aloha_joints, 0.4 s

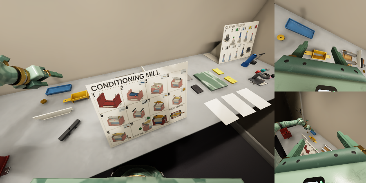R joints 108 45 -37 125 -107 79 -13, 396 -64 523, 45 85 -29, 87 -34 35, 110. L joints 16 71 5 118 -144 82 32, 527 440 163, 66 -1 -75, 35 -88 32, 80. Torso joints 256. Base. Head 0 50. Camera 178 0 486, 64 0 -77, 0 -100 0
[0.286, 1.246, 0.079, 2.057, -2.508, 1.433, 0.551, 0.73, 1.880, 0.778, -0.649, 2.185, -1.861, 1.380, -0.222, 1.00, 0.256, 0.000, 0.000, 0.000, 0.001, 0.872]

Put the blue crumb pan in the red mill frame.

[0.856, 1.191, -0.477, 1.845, -2.787, 1.813, 0.851, 0.73, 1.883, 0.777, -0.648, 2.183, -1.860, 1.382, -0.223, 1.00, 0.256, 0.000, 0.000, 0.000, 0.001, 0.871]
